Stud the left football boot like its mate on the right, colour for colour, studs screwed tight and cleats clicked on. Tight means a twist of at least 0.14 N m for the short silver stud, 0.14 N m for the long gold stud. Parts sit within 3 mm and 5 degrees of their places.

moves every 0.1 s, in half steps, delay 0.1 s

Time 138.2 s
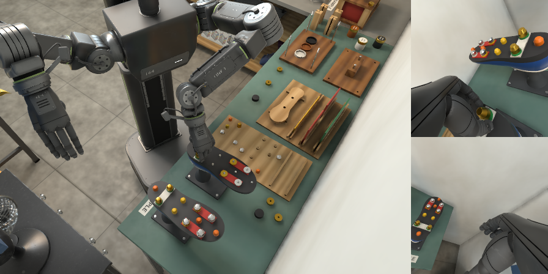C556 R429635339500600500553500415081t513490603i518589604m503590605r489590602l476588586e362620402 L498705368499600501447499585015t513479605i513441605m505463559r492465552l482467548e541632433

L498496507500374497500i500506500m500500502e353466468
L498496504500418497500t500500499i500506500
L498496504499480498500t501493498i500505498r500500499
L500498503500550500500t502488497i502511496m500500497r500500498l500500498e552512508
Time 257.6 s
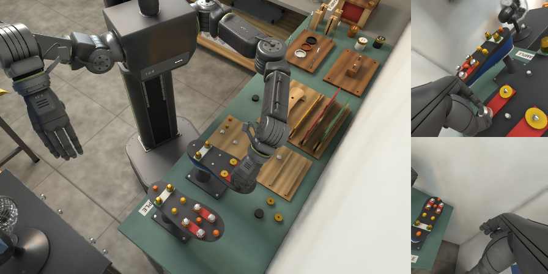C556 R429635339500600500553500415081t513490603i518589604m503590605r489590602l476588586e362620402 L529705345502600502575497567005t514473604i513448605m506463555r492466549l482466544e554661434

L500496506497490503500t499496499i501505499m500500499e511490509
L501496504499426498500t500499500i499499500m500500501r500501501l500501501
L502498506500384500500t500500499i499498500
L500498506498368501500t500501500i499498500
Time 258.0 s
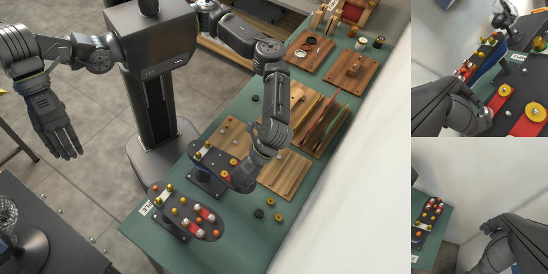C556 R429635339500600500553500415081t513490603i518589604m503590605r489590602l476588586e362620402 L529705345502600501569498572007t514475604i513447606m506463554r492466549l481466544e552661433

L497498505497364503500t500502500i500498500e498394523
L497498505496364501500t500504500i500497499
L500498506496362501500e450428479
L503498503496358501500i500498500m500501503r500500502l501500501e443472462
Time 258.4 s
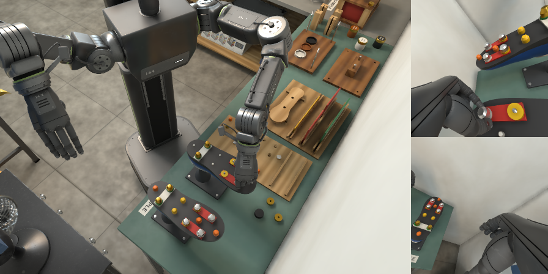C556 R429635339500600500553500415081t513490603i518589604m503590605r489590602l476588586e362620402 L528705346500600502499498600012t514478604i513444605m506463554r492466549l481467544e555645438

L503496500496356498500m500500505l501501502
L503496500497354497500t499500500m499500507r500500505l501501504e404502435
L501496502499354496500t499494500i500505500r500500505l500500505
L500502506502354496500t499491500m500500503e351508428
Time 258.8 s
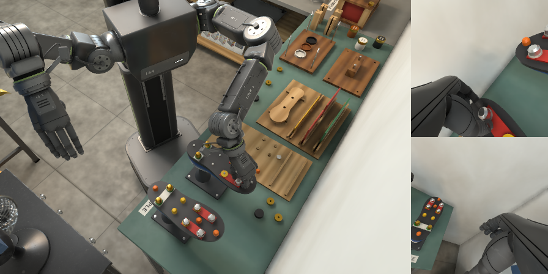C556 R429635339500600500553500415081t513490603i518589604m503590605r489590602l476588586e362620402 L529705346499600501426499567013t513479604i513442605m505463561r492466553l482468548e544641431

L495498507500382497500t500500501i500505500e355502443
L495494504497428497500t501502500i500505500e396496466
Lt502498500i500503500
Lt502491498i501506498m500500499r500500499l500500499
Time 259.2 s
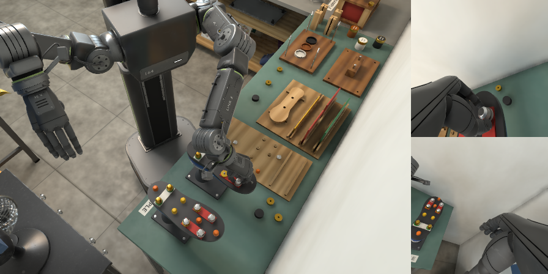C556 R429635339500600500553500415081t513490603i518589604m503590605r489590602l476588586e362620402 L528705346500600500401500514009t512478605i513448606m505463562r492466555l482467550e523641422

L500498506500496500500t502486496i502510496m500500497r500500497l501500498
Lt501490497i501508497
Lt500493498i501505498m500500497l501500498
Lm500500497r500500498l500500498
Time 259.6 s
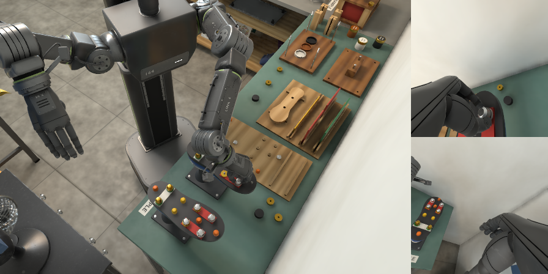C556 R429635339500600500553500415081t513490603i518589604m503590605r489590602l476588586e362620402 L528705346500600500401500511006t513475604i513449605m506463560r492466553l482467548e521641421

Lr500500498l500500498
L500496503t500494499m500500497r500500498l500500498
hold
L500496503
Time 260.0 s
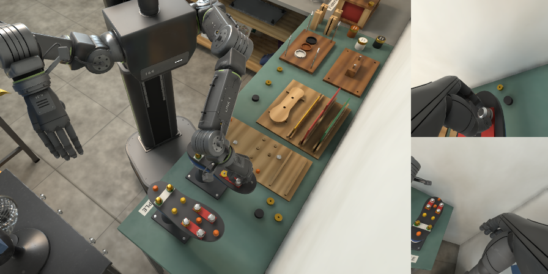C556 R429635339500600500553500415081t513490603i518589604m503590605r489590602l476588586e362620402 L528705346500600500401500511006t512475604i513448605m506463556r492466551l482467546e521641421

Lr500499499l500499499
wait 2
L501498504500546500500e551488519
L501498504500592500500e605486542
L501496504500628500500
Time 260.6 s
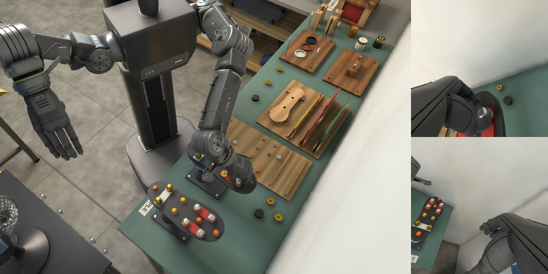C556 R429635339500600500553500415081t513490603i518589604m503590605r489590602l476588586e362620402 L528705346500600500401500516006t512475605i513448605m506463555r492465550l482466545e523641422

L500494503498636501500t500492498i501507498m500499499r500499499l500500499e634508564
L498494504498614501500t500490497i501508498m500499498
L498494504498586501500t500489496i501510497r500499498l500499499
L500496503498564501500t500488496i502512496l500499499
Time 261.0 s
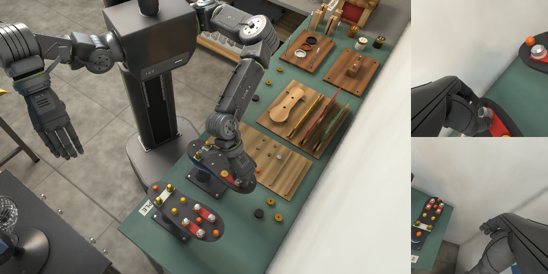C556 R429635339500600500553500415081t513490603i518589604m503590605r489590602l476588586e362620402 L529705346500600501435499576006t513474605i513448605m506462554r492465549l482466544e543640431

L500496503498554501500t499487496i502513495m500500499
L500496503498550501500t499489497i502512496l500500499
L500496503498554501500t499493498i501507498
L501496504498576501500t499495498i501506498
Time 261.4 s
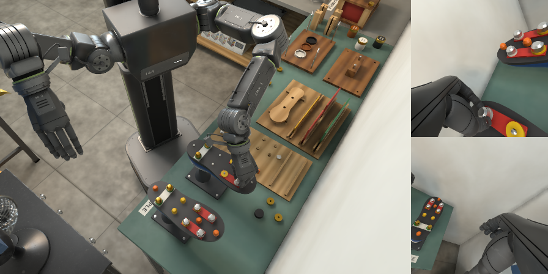C556 R429635339500600500553500415081t513490603i518589604m503590605r489590602l476588586e362620402 L528705346500600500465500594006t513474604i513449605m506462553r492464547l482465543e551642435

L500496506500604500500t500493498i501507498m500500501l501500501
L501496504498624501500t500494499r499500501
L501496502498634501500t500493498i502511497r499500500
L501496502497640503500t500491497i502512496e476582466
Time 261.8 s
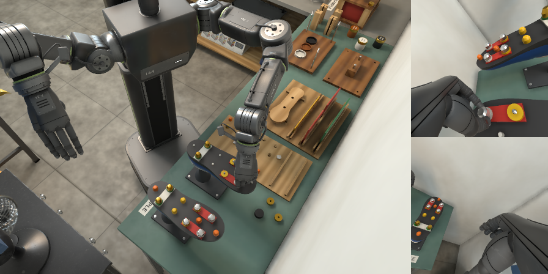C556 R429635339500600500553500415081t513490603i518589604m503590605r489590602l476588586e362620402 L528705346501600502516498599006t512474604i513447605m506462553r492464548l482465543e557650439

L501498502497640503500t500489497i502513496m500500499l500500499
L498496504495608504500t500488496i502514495
Lt499489497i502513496
L500498506498492501500t499495499i501505499e507490505
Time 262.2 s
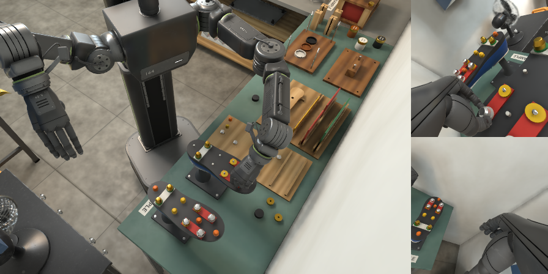C556 R429635339500600500553500415081t513490603i518589604m503590605r489590602l476588586e362620402 L528704345501600501579499562006t514474604i513448605m506462553r491464548l482465543e551662432

L501498504502428499500t500500499i500499500m500500501l500500501e547464542
L502496506502386499500t500501500i500498500
L500498506500368500500t500501500i500498500
L497498505496364501500t500502500i500498500
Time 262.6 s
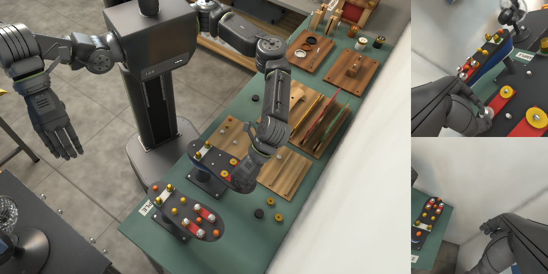C556 R429635339500600500553500415081t513490603i518589604m503590605r489590602l476588586e362620402 L529704345501600501562498578008t513475604i513446606m506462553r491464548l481465544e555658435

L497500505496364501500t500503500i500497500
L498498504496362501500r500500501e449426481
L500496503496358501500m500501504r500501504l500500501e440466462
L503496500496354498500t500501500m500501506r500501503l501502503
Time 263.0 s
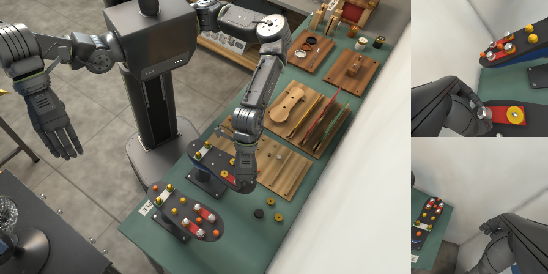C556 R429635339500600500553500415081t513490603i518589604m503590605r489590602l476588586e362620402 L528705346500600502489498599012t513478604i513443606m506462554r491464548l481465544e553642437

L503496500497354497500t500499500i500501500m499501507r500501506l501502506e405502437
L503498503497354497500t500495500i500506500m499500505
L500502506502354496500e352510430
L498498507500382497500t500501500i500506500e355502443
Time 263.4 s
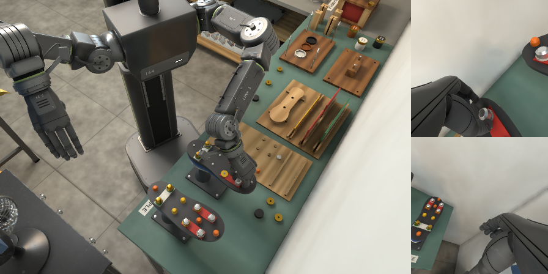C556 R429635339500600500553500415081t513490603i518589604m503590605r489590602l476588586e362620402 L529704346499600500420499560011t513478604i513444606m505464561r491466554l482467549e539641428

L495492504499428498500t501497499i500503499
L496494501499496498500t502491498i501508497m500500499r500500499l500500499e479490497
L500498503500562500500t502486496i502512495m500500497r500500498l500500498e562486526
L501498504500608500500t501491498i502510497l501500498e611486549
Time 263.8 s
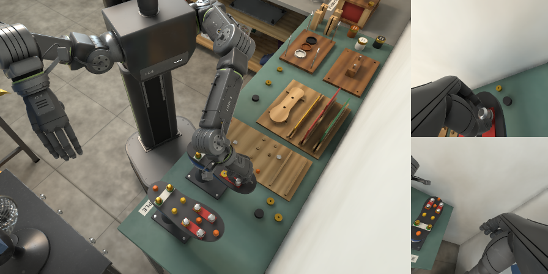C556 R429635339500600500553500415081t513490603i518589604m503590605r489590602l476588586e362620402 L529705346500600500401500516007t512476604i513449605m505463562r491466555l482467550e523641422

L498496504498634501500t500492498i501507498m500500497r500500498l501500498e633502562
L497496503498642501500t499490497i501508497m500500497r500500498l501499498
L497496503498646501500t499489497i501510497r500500498
L498496504498644501500t500488497i502512496m500500497r500500498l500500498
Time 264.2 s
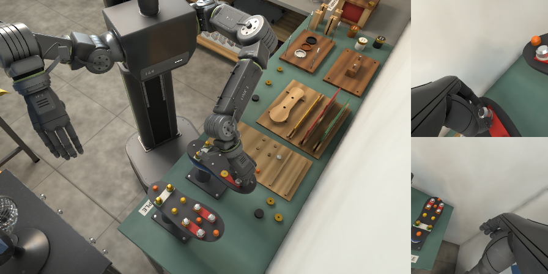C556 R429635339500600500553500415081t513490603i518589604m503590605r489590602l476588586e362620402 L529705346500600501433499574006t513475604i513449605m505463558r491466552l482467547e542639431

L498496504498642501500t500488496i502514495r500500498l500500498
L500496503497640503500i503515494m500500498r500500498
L501496502497640503500m500500498r500499498l500500498
L503496503497640503500m500500498r500499498l500499498
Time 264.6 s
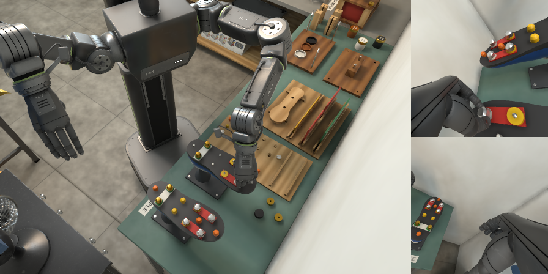C556 R429635339500600500553500415081t513490603i518589604m503590605r489590602l476588586e362620402 L528705346501600502507498600005t512473604i513448605m505463555r491466550l482466545e556648438

L503496503498642504500e451572450
L501496504497624505500
L498494504497584505500t501489497m500499499r500499499
L500496506495520504500t500494499i500508498
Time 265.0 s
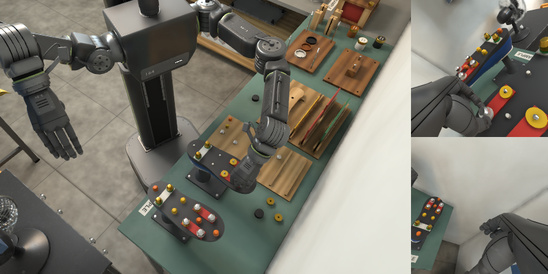C556 R429635339500600500553500415081t513490603i518589604m503590605r489590602l476588586e362620402 L528705345502600502575498566005t513474604i514449605m505463553r492465548l482465543e552661432

L501496504498450501500t500499500i500501500m500500501r500500501
L502496506500398500500t499500499i500499500m500501501r500501501e561452555
L500496506498372501500t500501500i501498500
L498498507497364503500t500502500i500498500
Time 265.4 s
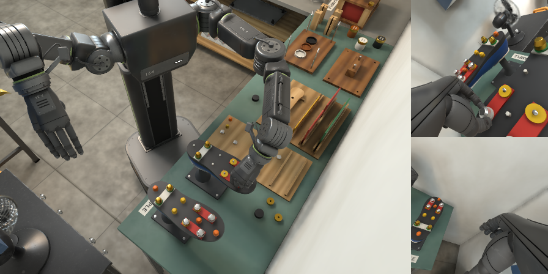C556 R429635339500600500553500415081t513490603i518589604m503590605r489590602l476588586e362620402 L529704345501600501568498574007t513475604i514447606m505463553r492465548l482465543e554660434

L497500505497364503500t500503500i500498500
L498500504496364501500
L500498503497360500500t500501500i500498500m500500502r500500502l500500501e440448467
L503496503496356498500t500501501i499498500m500500505r500500503l501502502e432482453
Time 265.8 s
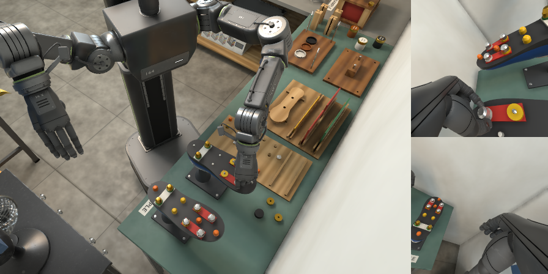C556 R429635339500600500553500415081t513490603i518589604m503590605r489590602l476588586e362620402 L528705346500600502497498600011t513477604i514444606m505463554r492465548l482465543e554644438

L504496502496354498500m500500505r500501503l500501504e415498441
L503496500497354497500t500497501i499505500m500500507r500501506l500501506
L501500504500354497500t500494500e371514427
L497500505502368496500t500494500i500507500m500500503r500500503e346506435
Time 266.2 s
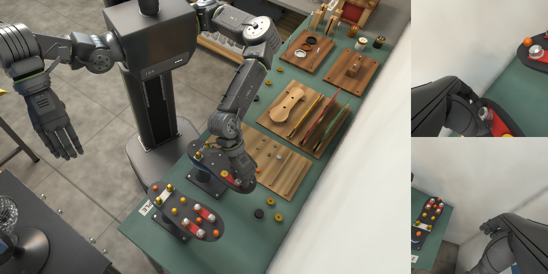C556 R429635339500600500553500415081t513490603i518589604m503590605r489590602l476588586e362620402 L529705346499600500425499566012t512478605i513443606m505464560r492466553l482467547e541641429

L497496505500408497500t501496499i500503499e375498457
L496494501497464497500t503491498i501507498m500500499r500500499l501500499
L498496501499530498500t503486496i502512496m500500497r500500497l501500498e526490512
L501498504500580500500t502488496i502512496e593494534
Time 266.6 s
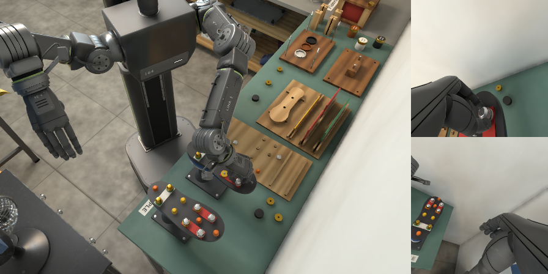C556 R429635339500600500553500415081t513490603i518589604m503590605r489590602l476588586e362620402 L528705346500600500401500514007t511475605i513448606m505463562r492466555l482467550e522641422

L501496504500608500500m500500497r500500497l500500498e624506549
L500494503498620501500t501487496i502512496m500500497l500500498
L498494501498624501500t500485495i502513495r500500498
L497496503498626501500m500500497r500500498l501499498
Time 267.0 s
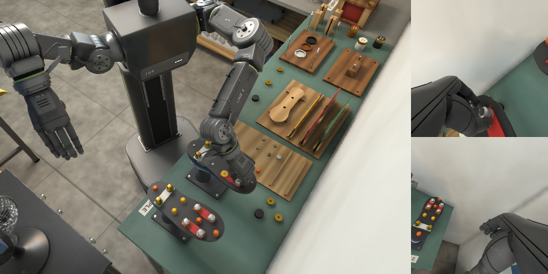C556 R429635339500600500553500415081t513490603i518589604m503590605r489590602l476588586e362620402 L529705346500600501421500561006t513475604i513449605m505463559r492466552l482467547e539640428

L497496503498626501500r500500498e580528550
L498496504498626501500m500500498r500500498l500500498
L500496503498626501500m500500498r500499498l500500498
L500496503498626501500
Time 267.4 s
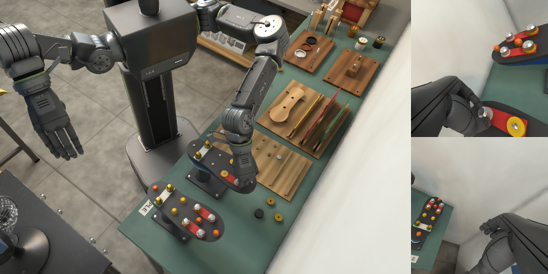C556 R429635339500600500553500415081t513490603i518589604m503590605r489590602l476588586e362620402 L528705346500600501481499598005t512473604i513448605m505463556r492466550l483466545e553644437

L501496502497624503500
L500496503498612504500t501487496i503516494m500499498r499499499l500499499
L498496504495578504500
L498496504497542503500t499491498i502510497m500500499r500500499
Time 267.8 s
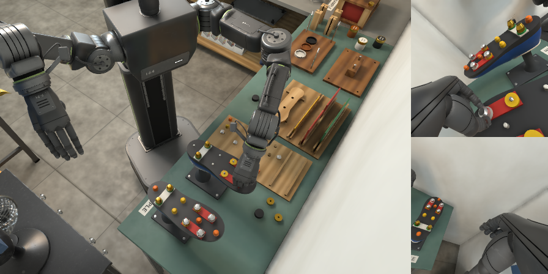C556 R429635339500600500553500415081t513490603i518589604m503590605r489590602l476588586e362620402 L529705346501600501548498588005t513473604i513448605m505463554r492465548l482466543e557657437

Lt499498499i500502499m500501501r501500500l500501500
Lt499500500i500499500
L498496504500502500500t499501499i500498500r500500501
Lt499501500i500498500
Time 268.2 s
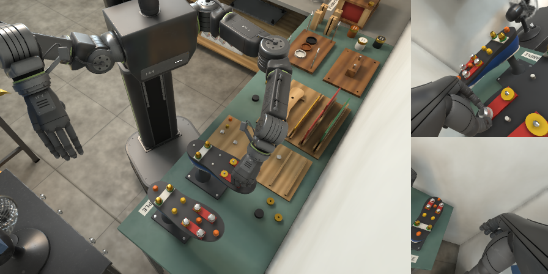C556 R429635339500600500553500415081t513490603i518589604m503590605r489590602l476588586e362620402 L528704346500600500563500578008t513475605i513447605m505463554r492465548l482466543e556660436

Lt500502500i500498500
Lt500503500i500497500
hold
Lt500501500i500498500m500500503r500500502l500500502
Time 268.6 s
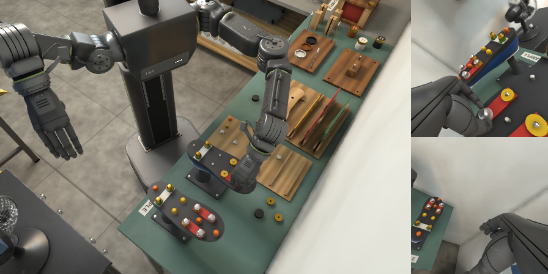C556 R429635339500600500553500415081t513490603i518589604m503590605r489590602l476588586e362620402 L528704346500600500563500577011t513478604i513444605m505463554r492465548l482466543e556660436

Lm500500505r500502503
Lm500500505r500501505l501501505
Lm500500505
Lt500501500m500501503r500499503l500500502
